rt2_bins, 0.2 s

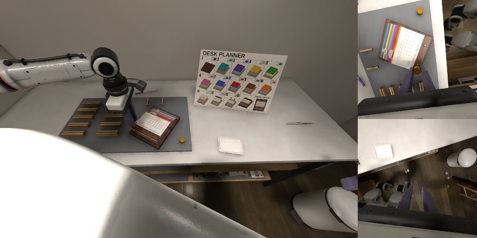R 350 -320 1031, 0 0 -100, 0 -100 0, 30. L 355 344 918, 0 1 -100, -91 -40 0, 25. Base. Head 24 52. Camera 139 31 1342, 57 25 -78, 41 -91 0

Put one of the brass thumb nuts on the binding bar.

0 128 128 128 128 128 128 195 129 123 120 128 128 128 255 128 128 128 128 128
